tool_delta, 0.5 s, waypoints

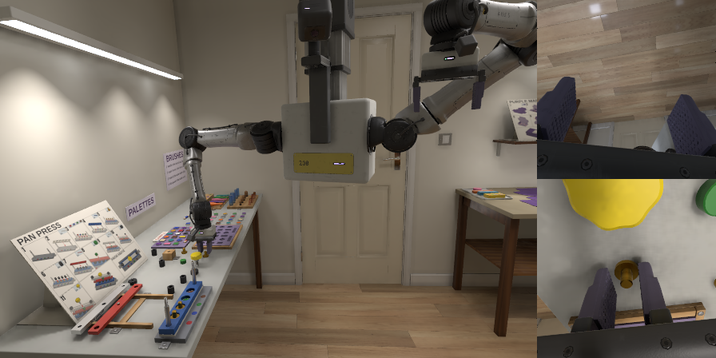R -294 522 1180, 0 100 0, -100 0 9, 26. L 366 -14 631, 0 100 0, -90 0 44, 94. Base. Camera 1333, -1 19 98, 100 5 0

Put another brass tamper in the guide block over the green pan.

R500500505500500500482 L500500500 B500500500
